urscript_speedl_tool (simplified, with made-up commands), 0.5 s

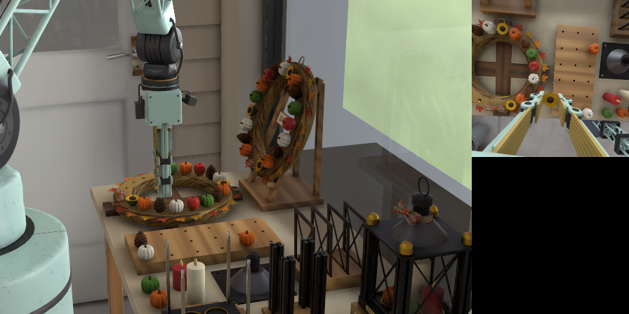R -171 716 1753, 0 100 -3, 23 -3 -97, 34. Base. Camera 858, 0 35 94, 100 -1 0

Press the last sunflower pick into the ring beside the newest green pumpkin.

speedl(in_tool([0.021, -0.230, -0.001, 0.01, 0.00, -0.15]), a=5)
rq_move(255)
set_base([0.000, 0.000, 0.000])
